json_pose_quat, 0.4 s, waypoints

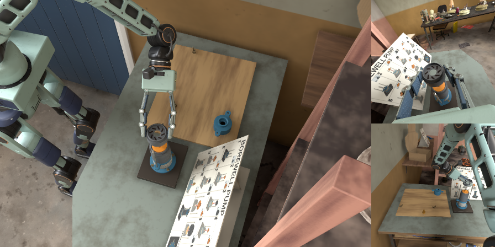R 579 -104 1058, 15 -83 -53, -99 -17 -1, 65. Base. Camera 799 -537 2054, -13 43 -89, 97 25 -2
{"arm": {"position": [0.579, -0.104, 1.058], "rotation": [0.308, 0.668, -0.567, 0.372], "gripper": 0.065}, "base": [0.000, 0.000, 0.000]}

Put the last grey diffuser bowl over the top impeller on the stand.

{"arm": {"position": [0.578, -0.104, 1.000], "rotation": [0.308, 0.668, -0.566, 0.371], "gripper": 0.055}}
